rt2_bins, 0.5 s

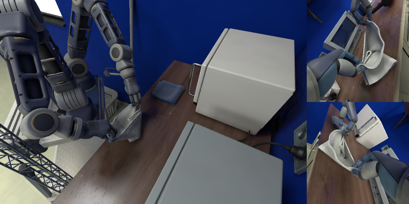R 355 -408 127, 16 2 -99, 98 12 16, 1, tips 11 33 103, 18 44 105, 3 48 104, -10 42 102. L 471 -258 106, 3 -18 -98, -14 97 -18, 0, tips 13 -35 103, 17 -47 105, 4 -48 105, -10 -44 102. Camera 453 -725 617, 15 65 -74, 97 -25 -3

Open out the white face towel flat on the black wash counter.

0 112 109 135 128 125 105 255 128 128 128 128 128 128 128 128 128 128 128 128 139 113 149 129 129 155 255 128 127 127 128 130 128 128 128 128 128 128 128
